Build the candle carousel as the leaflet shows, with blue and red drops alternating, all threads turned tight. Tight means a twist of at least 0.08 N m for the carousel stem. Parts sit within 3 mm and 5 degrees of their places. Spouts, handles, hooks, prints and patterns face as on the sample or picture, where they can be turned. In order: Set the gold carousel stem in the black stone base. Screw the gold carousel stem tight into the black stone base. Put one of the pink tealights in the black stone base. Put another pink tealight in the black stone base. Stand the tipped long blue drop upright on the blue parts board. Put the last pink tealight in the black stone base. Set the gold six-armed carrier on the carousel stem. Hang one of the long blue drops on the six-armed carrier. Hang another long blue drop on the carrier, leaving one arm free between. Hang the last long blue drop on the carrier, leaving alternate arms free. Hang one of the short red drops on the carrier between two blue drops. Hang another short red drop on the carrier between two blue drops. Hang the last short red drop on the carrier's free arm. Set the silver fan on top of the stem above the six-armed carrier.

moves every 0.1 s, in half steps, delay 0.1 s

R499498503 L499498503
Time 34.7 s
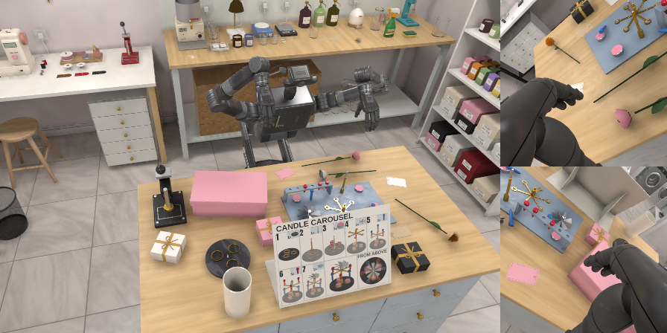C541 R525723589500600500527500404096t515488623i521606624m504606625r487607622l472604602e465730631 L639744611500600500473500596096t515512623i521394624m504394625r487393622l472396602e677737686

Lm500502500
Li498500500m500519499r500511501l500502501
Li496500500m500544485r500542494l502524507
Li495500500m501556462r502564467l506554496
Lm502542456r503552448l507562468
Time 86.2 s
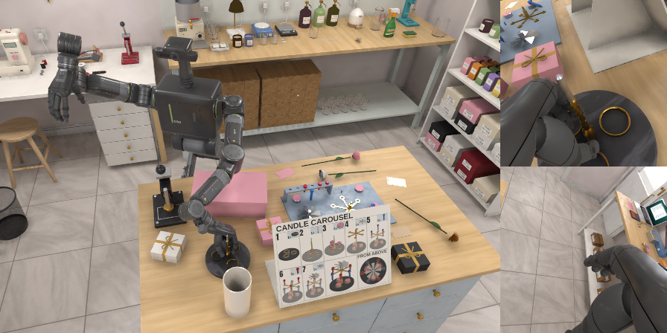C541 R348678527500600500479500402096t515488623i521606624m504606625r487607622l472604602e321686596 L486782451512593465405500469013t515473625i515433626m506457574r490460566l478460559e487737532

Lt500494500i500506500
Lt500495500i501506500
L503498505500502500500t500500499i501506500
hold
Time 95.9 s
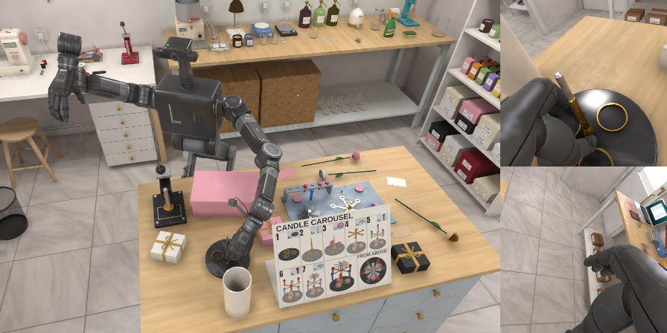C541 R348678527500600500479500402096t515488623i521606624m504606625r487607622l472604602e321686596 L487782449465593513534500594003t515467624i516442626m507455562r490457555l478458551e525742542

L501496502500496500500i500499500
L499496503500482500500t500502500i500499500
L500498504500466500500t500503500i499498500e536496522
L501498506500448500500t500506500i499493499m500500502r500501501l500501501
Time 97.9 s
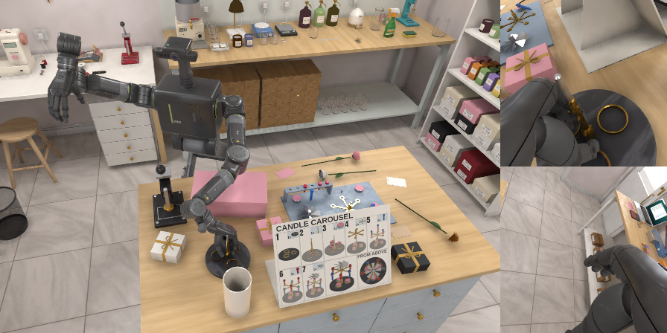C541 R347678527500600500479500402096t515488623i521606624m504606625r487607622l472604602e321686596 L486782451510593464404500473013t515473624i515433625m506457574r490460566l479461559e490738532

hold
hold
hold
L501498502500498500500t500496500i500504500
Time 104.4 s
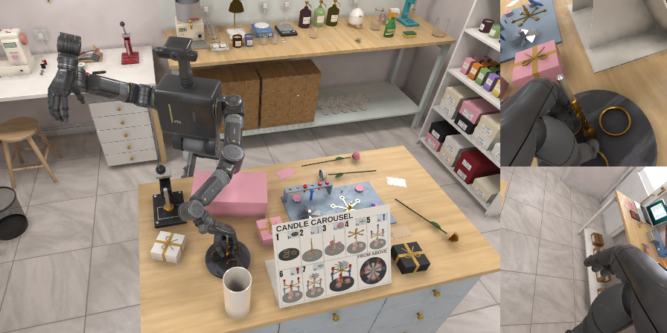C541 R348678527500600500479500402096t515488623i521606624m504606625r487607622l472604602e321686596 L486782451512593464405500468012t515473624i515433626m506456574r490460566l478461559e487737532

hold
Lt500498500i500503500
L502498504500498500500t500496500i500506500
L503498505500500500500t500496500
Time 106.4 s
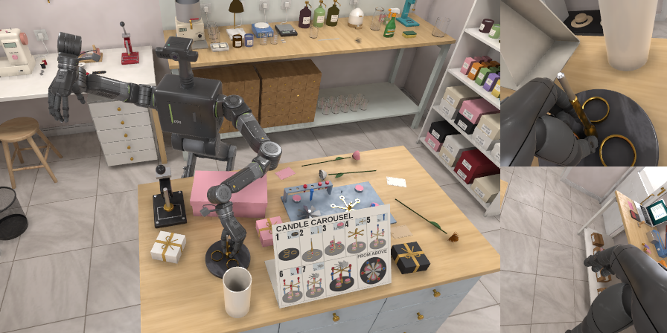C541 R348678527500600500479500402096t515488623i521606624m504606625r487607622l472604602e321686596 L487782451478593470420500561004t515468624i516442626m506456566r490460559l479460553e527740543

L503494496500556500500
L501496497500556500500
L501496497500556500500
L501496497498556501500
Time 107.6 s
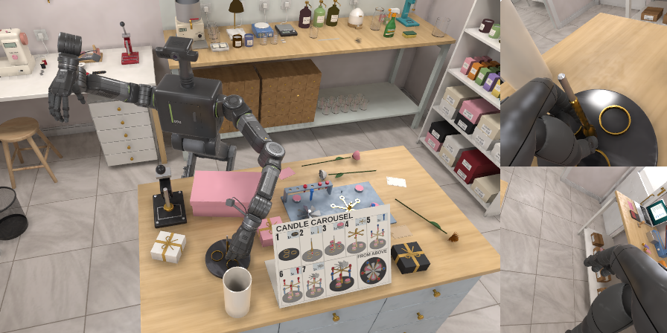C541 R348678527500600500479500402096t515488623i521606624m504606625r487607622l472604602e321686596 L487782449463592510526500597004t515468624i516442626m506456566r490458558l479459553e527742544

Lt501493498i501507497m500500499
Lt501495499i501506498
hold
hold
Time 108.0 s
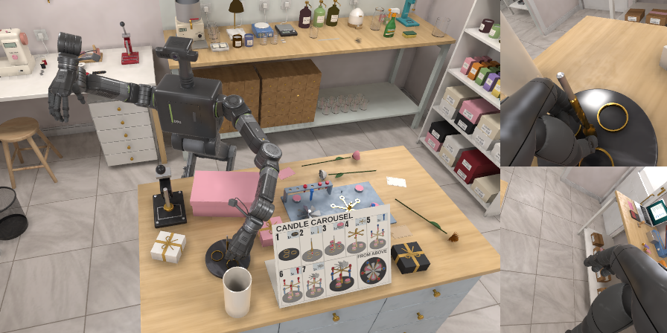C541 R348678527500600500479500402096t515488623i521606624m504606625r487607622l472604602e321686596 L487782449465593513534500594004t515467624i516441626m506456565r490458558l479459553e524742542

Lt500497499i500503499
L499498503500498500500t500500499i500501500
Lt500501500i500499500
L499498503500496500500t500502500i500498500
L500496504500484500500t500502500i500498499e522494511
L500496504500468500500t500503500i499497500
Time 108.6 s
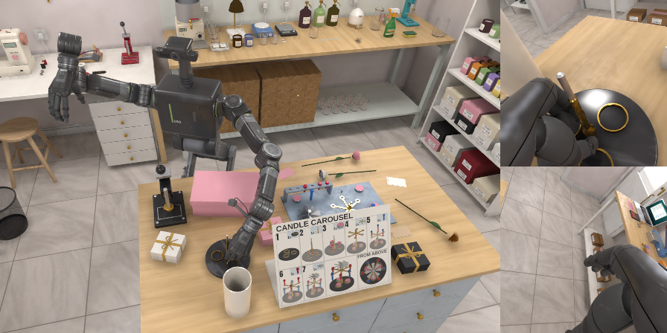C541 R348678527500600500479500402096t515488623i521606624m504606625r487607622l472604602e321686596 L487782449464593512532500595006t515469624i516440626m506456565r490458558l479459553e525742543

L501496506500448500500t500504500i499494500m500501503r500500502l500501502
L499498507500436500500t500502500m500502504r500500503l500502503
L498498510500430500500m500502505r499500504l500501502
L497498508500426500500m500501504l500500502
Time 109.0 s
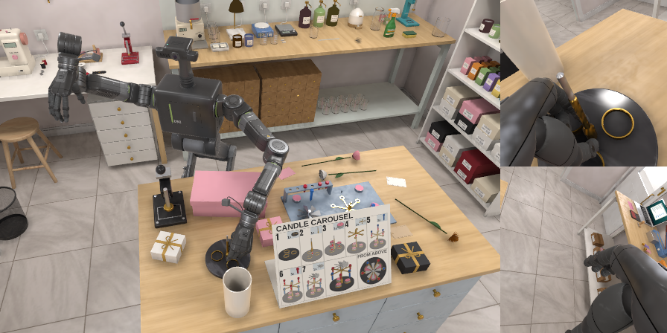C541 R348678527500600500479500402096t515488623i521606624m504606625r487607622l472604602e321686596 L487782450463593500500499600011t515472624i515435625m506457568r490458560l478460554e533740548

L498498505500424500500l500500502
L498498505500420500500i500499500m500500502r500500502
L497496506498412501500m500499502l500500502
L495494507498410501500r500500502
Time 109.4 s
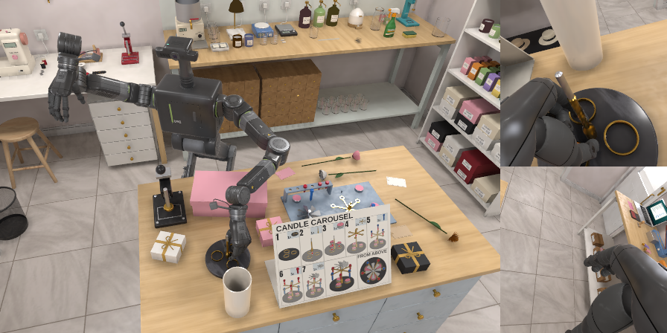C541 R348678527500600500479500402096t515488623i521606624m504606625r487607622l472604602e321686596 L487783450468593481448499586012t515472624i515433626m506458571r490458563l478460557e533739547

L494494505500410500500m500499502r500501501l501500502
L494498505502410499500i499502499r500501501
L492496506500410500500i500501500
L493498504500412500500r500501501e381492458
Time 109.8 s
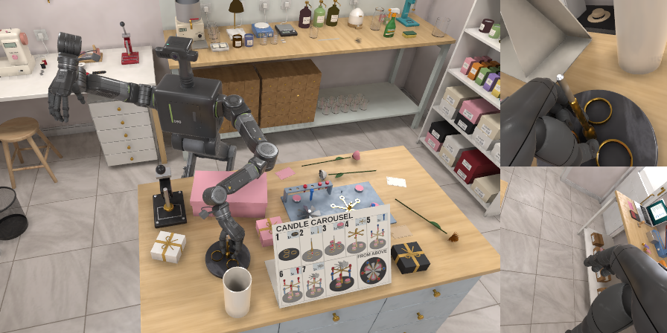C541 R348678527500600500479500402096t515488623i521606624m504606625r487607622l472604602e321686596 L487782450486593465407500538012t515472624i515433625m506457574r490459565l479461559e519740539

L493498504502416499500
L493498504502432499500
L496498505500448500500
L499498503500472500500
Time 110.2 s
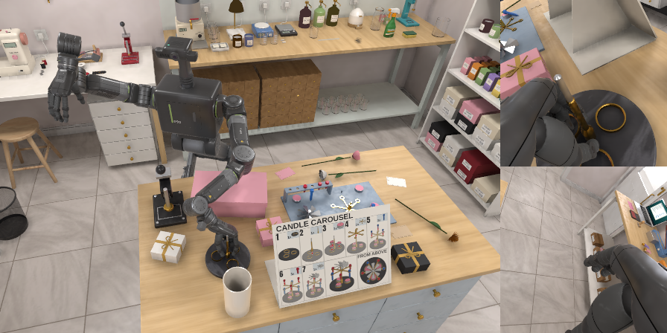C541 R348678527500600500479500402096t515488623i521606624m504606625r487607622l472604602e321686596 L486782451507593463402500481012t515472624i515433626m506457574r490460566l479461559e495739533

L502496504500490500500
L502498504
hold
hold
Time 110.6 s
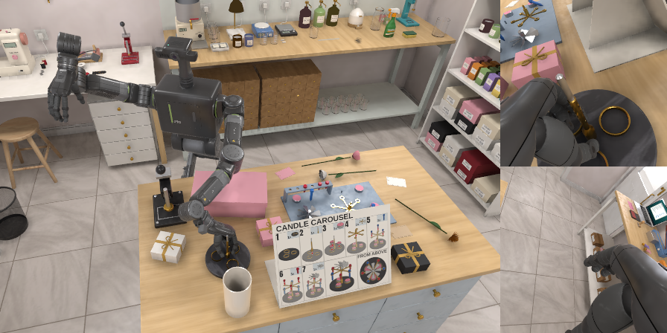C541 R348678527500600500479500402096t515488623i521606624m504606625r487607622l472604602e321686596 L486782451512593464405500468012t515472624i515433626m506457574r490460566l479461559e487737532

L502500504500500500500t500496500i500505500
L502500504500498500500
L504498503500500500500t500496500i500506500
Lt500497500i500506500
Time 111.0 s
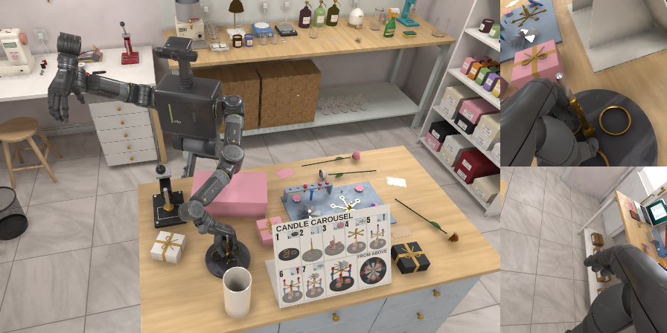C541 R348678527500600500479500402096t515488623i521606624m504606625r487607622l472604602e321686596 L486782451512593465405500468008t515470624i515437626m506457574r490460566l479461559e486738532

L502496504t500497500i501506500
L503498505500502500500t500501500i501506500
L503498505500512500500t500498500i500504499
L503498505500524500500t501492498i501508497m500500499r500500499l500500499
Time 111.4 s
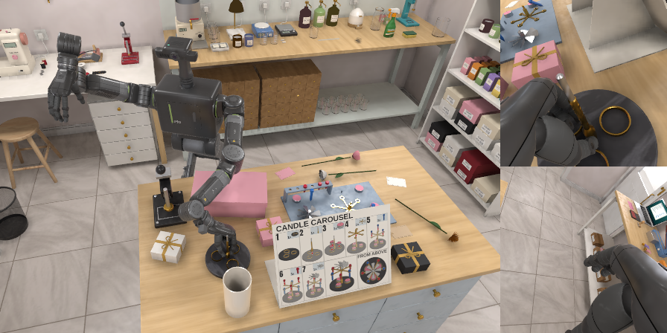C541 R348678527500600500479500402096t515488623i521606624m504606625r487607622l472604602e321686596 L486782451512593465405500469005t515469625i516442626m506457574r490460566l479461559e487738532

L503498505501538502500t501486496i502511495m500500497r500500497l500500497
L505498504501550502500t501486495i502512495
L505496502498556501500t500486496i502513496m500500497r500500497e589502519
L505496502498556501500i502513496m500500497r500500497l501499498
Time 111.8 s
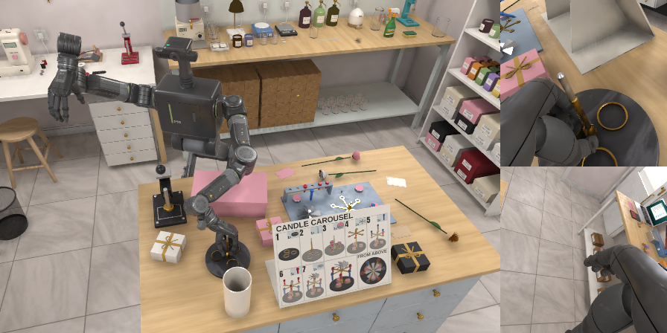C541 R348678527500600500479500402096t515488623i521606624m504606625r487607622l472604602e321686596 L486782451502593463400500494003t516468624i516443625m506457572r490460563l478460557e502740534

L505496502500556500500m500500497l501499498
L504496500500556500500m500500497r500500497l501499498
L504496498500556500500m500500497r500499497l500500498
L505496497500556500500
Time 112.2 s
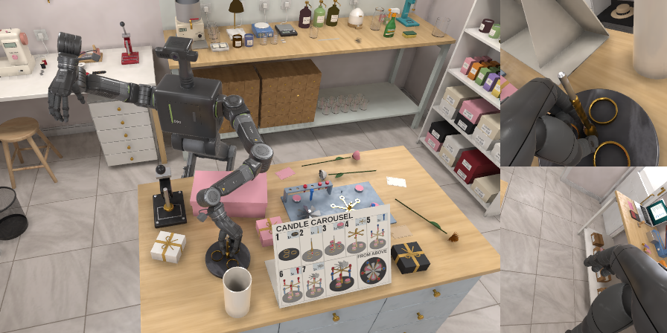C541 R348678527500600500479500402096t515488623i521606624m504606625r487607622l472604602e321686596 L487782451488593465406500534003t516468624i516443626m506456568r490460560l479460555e518740539

L505496497500556500500m500500497r500499497l500500498e552494527
L504494498499556503500
L503494496499556503500
L503494496500556500500m500499498r500499499l500499499
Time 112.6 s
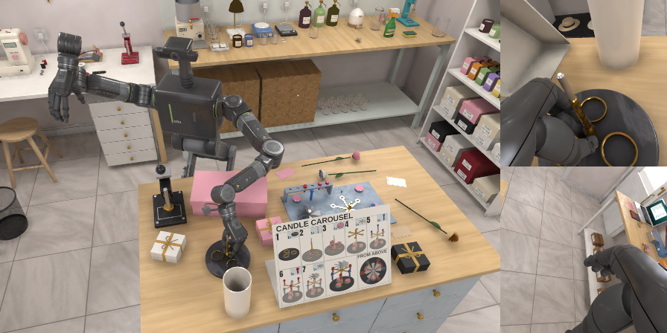C541 R348678527500600500479500402096t515488623i521606624m504606625r487607622l472604602e321686596 L487782451475593473427500568003t515468624i516443626m506456565r490459557l478459552e529740545

L503494496500556500500
L503496496500556500500
L501496497498556501500
L499496498498556501500
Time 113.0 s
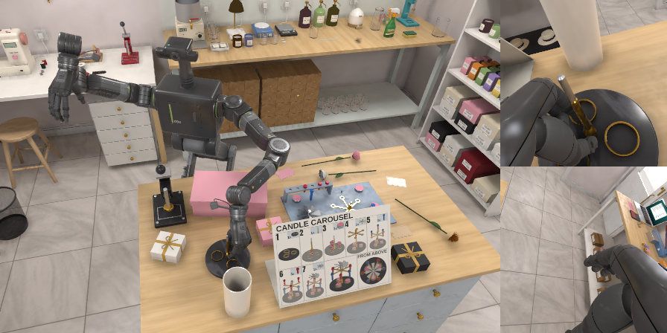C541 R348678527500600500479500402096t515488623i521606624m504606625r487607622l472604602e321686596 L487782450466593486460499592003t515468624i516443626m506455563r490458556l478458551e534740548

L497496499500556500500
L497496499500556500500
L496496500500556500500
L496498500497556499500
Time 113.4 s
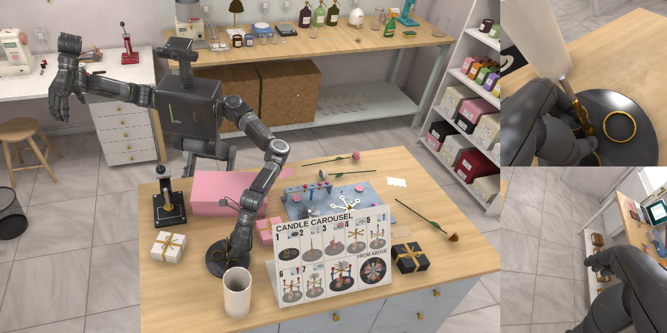C541 R348678527500600500479500402096t515488623i521606624m504606625r487607622l472604602e321686596 L487782449462593500499499600003t515468624i516443626m507455563r490458556l478458551e533741547

L496498502497548499500
L498498501498534501500
L499498503500518500500
hold
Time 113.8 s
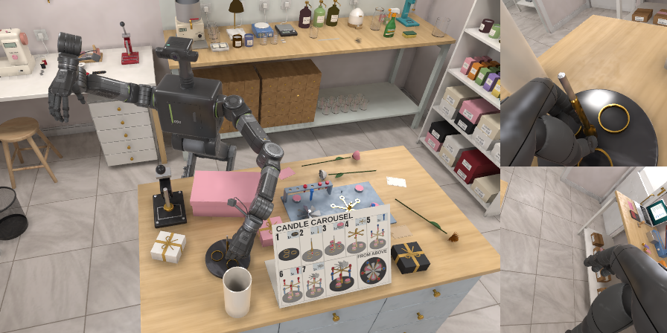C541 R348678527500600500479500402096t515488623i521606624m504606625r487607622l472604602e321686596 L487782449464592512531500595003t515467624i516443626m507455563r490458556l478458551e525742543

hold
hold
Lt501494498i501507497
L499498503499498498500t500501500i500501500
Li500499500
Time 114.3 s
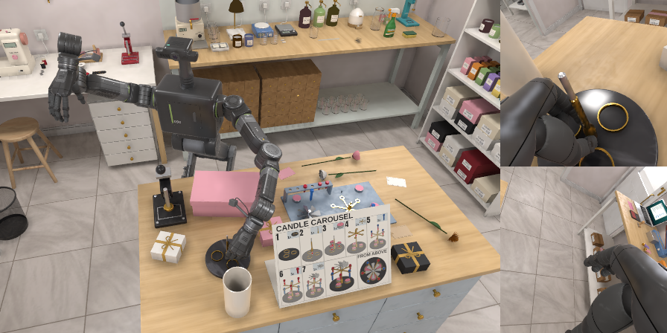C541 R348678527500600500479500402096t515488623i521606624m504606625r487607622l472604602e321686596 L487782449464592513534500594003t515467624i516442626m507455563r490458556l478458551e524742542

L500498504500496500500t500501500i500498500
L500498504500484500500t500502500i500498500e522494511
L500498504500466500500t500503500i500498500
L500498504500448500500t500507500i499492499m500500502r500500503l500501501
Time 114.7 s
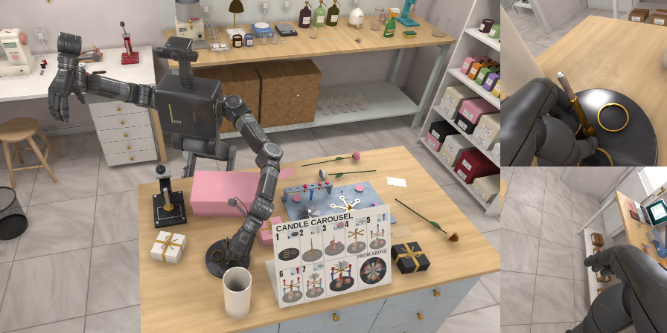C541 R348678527500600500479500402096t515488623i521606624m504606625r487607622l472604602e321686596 L487782449464593511529500596006t514469624i516440626m507455563r490458556l478458551e526742543

L499498507500436500500t500508500i499493499m500501507r500501504l501503503
L498498510500430500500t500508500i499495499m500500505r500503505l501502505
L498498510500426500500t500507500m500500503r500501505l500501503
L497498508501424502500m500501504r500501504l500500502
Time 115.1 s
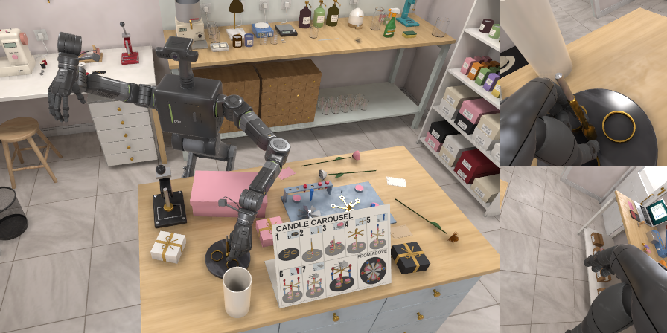C541 R348678527500600500479500402096t515488623i521606624m504606625r487607622l472604602e321686596 L487782450463593495487500599015t515475624i515433625m507456568r490459560l479461554e535739548

L498496505500420500500t500498500i500501500r500499503l500500502
L496494505500414500500t500495500m500500505r500500502
L494494505498410501500m500500502r500500502
L494496505500410500500m500499502l500500502
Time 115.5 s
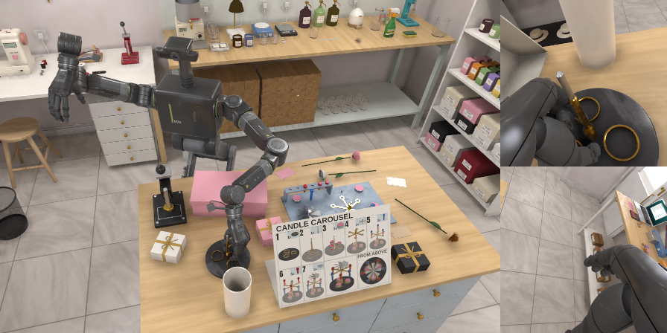C541 R348678527500600500479500402096t515488623i521606624m504606625r487607622l472604602e321686596 L487783450471593476436500577016t515476624i515432625m507457572r490459564l478461557e531739546

L494498505500410500500
L492496506502410499500
L493498504502412499500l501500501
L493498504502418499500e372488467
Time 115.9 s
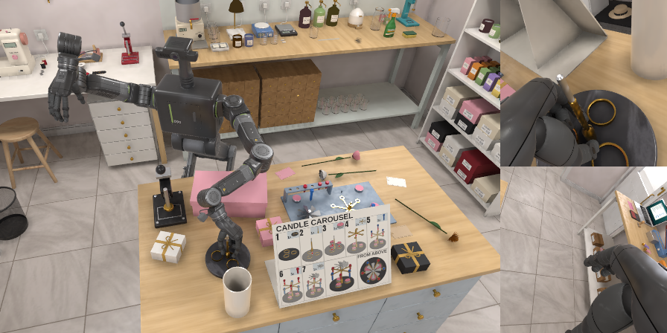C541 R348678527500600500479500402096t515488623i521606624m504606625r487607622l472604602e321686596 L487782450491593463403500522013t515473624i515433625m507456574r490460566l478461559e513740537

L493500504500432500500e382482478
L496496505500448500500
L498498505500470500500
L500498504
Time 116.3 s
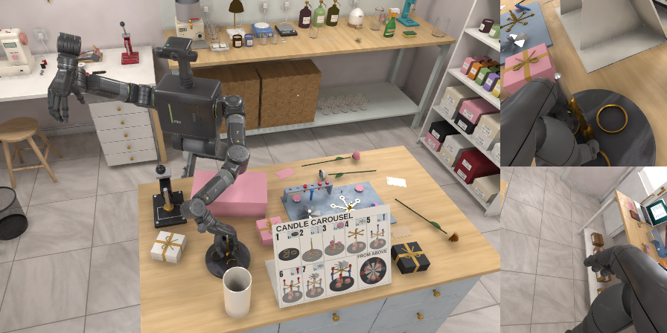C541 R347678527500600500479500402096t515488623i521606624m504606625r487607622l472604602e321686596 L486782450510593464404500473013t515473624i515433625m507456574r490460566l479461560e490738532

hold
hold
hold
Lt500496500i500504500
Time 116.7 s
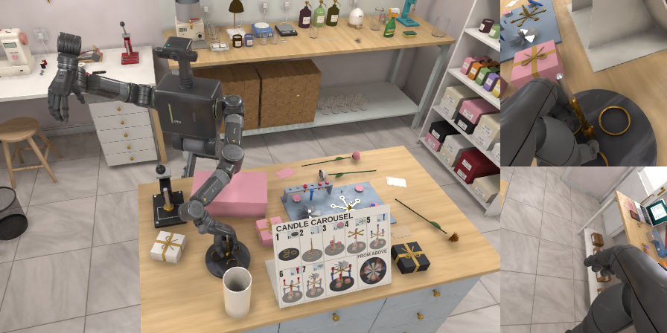C541 R348678527500600500479500402096t515488623i521606624m504606625r487607622l472604602e321686596 L486782451512593464405500469013t515473624i515433625m507456574r490460566l479461560e487737532

L502498504500498500500
Li500504500
L502498504500502500500t500497500i501505500
L502498504t500497500
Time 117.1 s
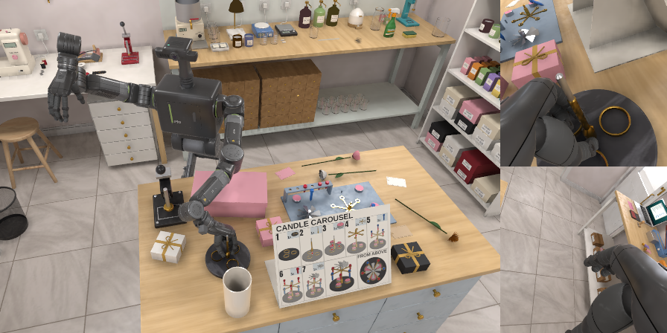C541 R348678527500600500479500402096t515488623i521606624m504606625r487607622l472604602e321686596 L486782451512593464405500468008t515470624i515437625m507456574r490460566l479461560e486737532

L503498505501502502500t500497500i501505500
L503498505501510502500t500502500i500505500
L503498505500524500500i500503500
L505498504500540500500t500495499i500504499
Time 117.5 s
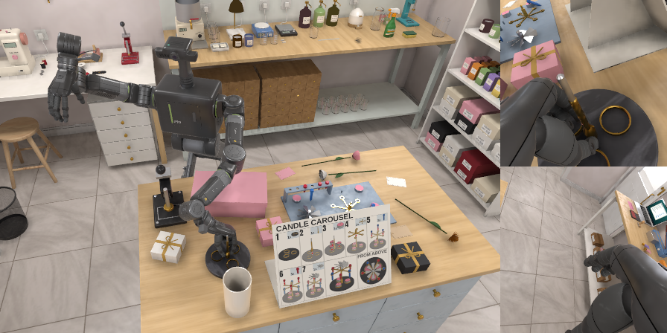C541 R347678527500600500479500402096t515488623i521606624m504606625r487607622l472604602e321686596 L486782451510593464404500471005t515469624i516441626m507456574r490460566l479461560e490738532

L506498503500550500500t501489498i502508497m500500497r500500497l500500498
L505498502500556500500t501486496i502512495l500500497
L504498500498556501500t500491498i501507497m500500497l501500497
L504496500498556501500t500496499i500504498m500500497r500500497l501500497
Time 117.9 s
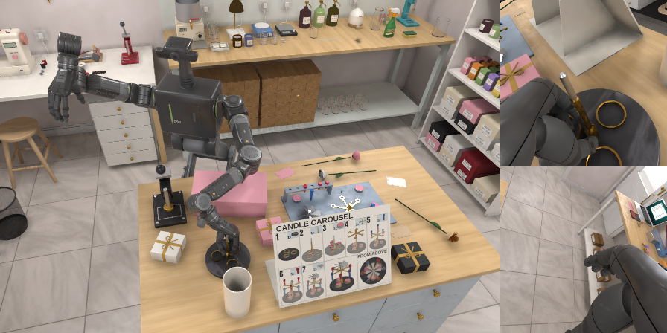C541 R348678527500600500479500402096t515488623i521606624m504606625r487607622l472604602e321686596 L487782451499593463400500504003t515467624i516443625m507456572r490460564l479461558e507740535

L505496497500556500500m500500497e568494526
L505496497500556500500m500500497r500500497l500500498
L504494498501556502500m500500497r499499498l500499498
L504496498501556502500
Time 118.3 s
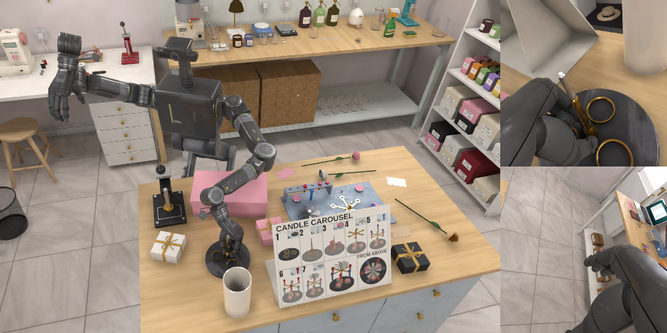C541 R348678527500600500479500402096t515488623i521606624m504606625r487607622l472604602e321686596 L487782451484593466410500543004t515468624i516442625m507456569r491460561l479461555e521740540

L503496496498556501500
L503494496498556501500
L503494496498556501500
L502496495500556500500e524492517
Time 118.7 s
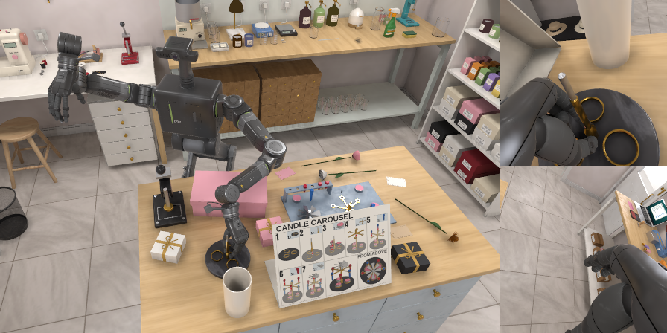C541 R348678527500600500479500402096t515488623i521606624m504606625r487607622l472604602e321686596 L487782450472593476434500575004t515468624i516442625m507456567r490459559l479460554e531740546

L500496496500556500500
L498494496500556500500
L498496496498556501500
L497496499498556501500
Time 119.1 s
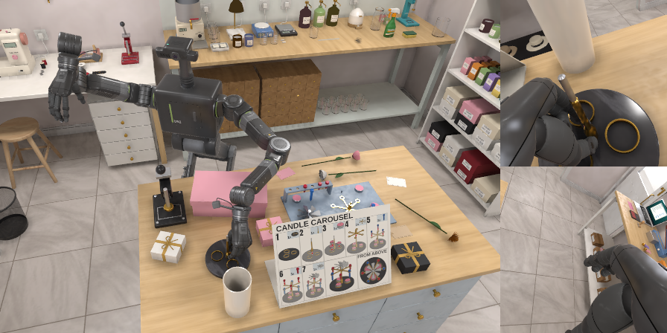C541 R348678527500600500479500402096t515488623i521606624m504606625r487607622l472604602e321686596 L487782450465593489469499595004t515468624i516442625m507456567r490459559l479460554e535739548

L496496500500556500500
L496498500500558500500t501493498m500500499r500499499l500499500
L496498500500556500500l500499499
L496498502498546501500
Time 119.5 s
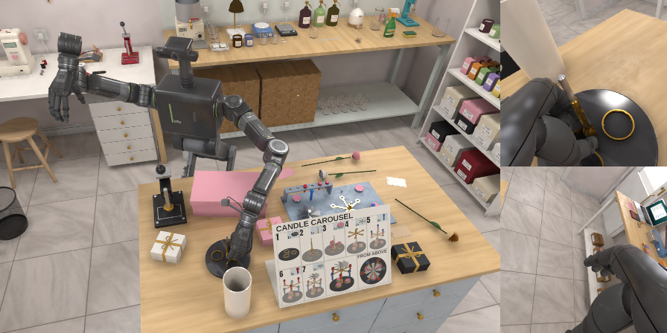C541 R348678527500600500479500402096t515488623i521606624m504606625r487607622l472604602e321686596 L487782449463593504509499600004t515468624i516442625m507456567r490459559l479460554e531741546

L498498501497534499500t501493498i501507498m500500498r500499499
L499498503499520498500t501492498r500499498l500500499
Lt501491498i501508498m500499498
Lr500499498l500499499
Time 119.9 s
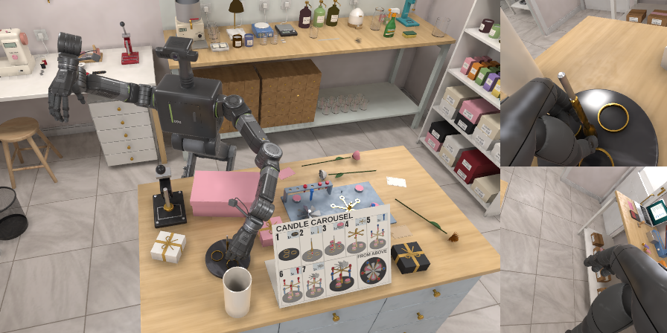C541 R348678527500600500479500402096t515488623i521606624m504606625r487607622l472604602e321686596 L487782449464593513534500594004t515468624i516442625m507456565r490458558l478459553e524742542

Lm500499499
Ll500500499
Lt500496499i501505499
L499498503500498500500t500501500i500501500r500500501l500501500
Li500499500l500500501
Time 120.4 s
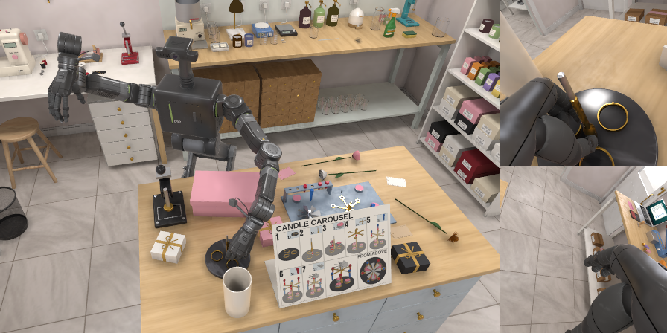C541 R348678527500600500479500402096t515488623i521606624m504606625r487607622l472604602e321686596 L487782449465593513534500594004t515467624i516441626m507454563r490457556l478458551e524741542

Lt500502500i500498500
L500498504500484500500t500502500i499498500
L500498504500460500500t500503500i499497500
L501498506500440500500t500504500i499495500m500500502r500500502l501501502e552490531
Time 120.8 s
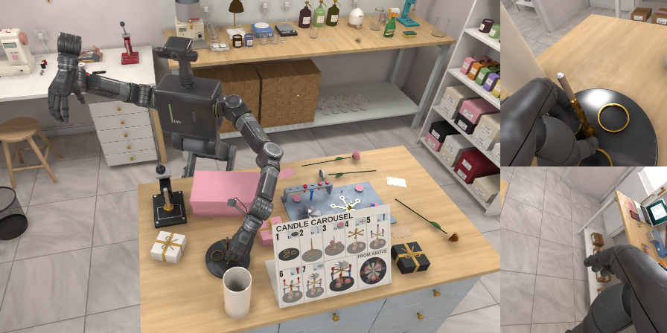C541 R348678527500600500479500402096t515488623i521606624m504606625r487607622l472604602e321686596 L487783449464593510526500597007t515469624i515439626m507454563r490457557l478458552e526742543

L498498510500432500500t500505500m500503505r500503504l501501503
L498498510500430500500t500506500m499501504r500503504l501502505
L499498507500430500500i500497500m499501507r500501502
L499498503500444500500t500501500i500497500r500500502l500501504
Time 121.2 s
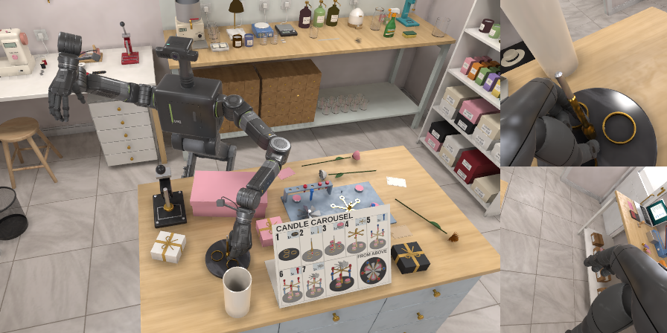C541 R348678527500600500479500402096t515488623i521606624m504606625r487607622l472604602e321686596 L487783450464593492479500598013t515474624i515436625m507456568r490460561l478460556e535739549

L501496502498470501500t500498500i500496500m500500505r500501503l501501502
Ll500500502
Lm500500502r500500502
Li499500500r500500502l500500501
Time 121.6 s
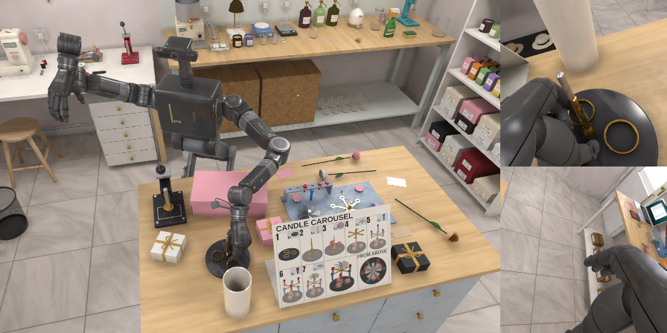C541 R348678527500600500479500402096t515488623i521606624m504606625r487607622l472604602e321686596 L487783450466593485460500592014t515473624i515433625m506456573r490461564l478461559e535739548

Li500501500
Lr500500501
L496496502i500501500
hold
L498496501
